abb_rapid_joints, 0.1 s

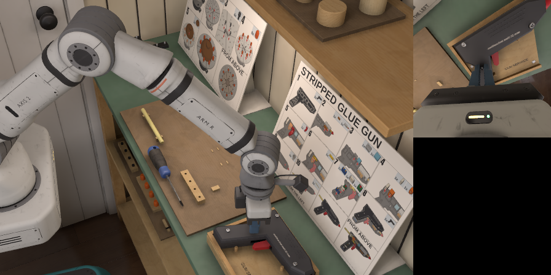R joints 27 40 91 0 49 167, 586 -273 75, 0 0 -100, -24 -97 0, 8. Torso joints 520. Base. Camera 290 -936 1035, 20 69 -69, 96 -27 0
MoveAbsJ [27.3,40.1,90.7,-0.2,48.9,166.6], vmax, fine, tool0;
g_MoveTo 8.5;
Set_torso [520.1];
Set_base [0.0,0.0,0.0];

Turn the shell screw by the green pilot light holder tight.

MoveAbsJ [27.4,40.2,90.7,0.3,49.0,166.2], vmax, fine, tool0;
g_MoveTo 22.7;
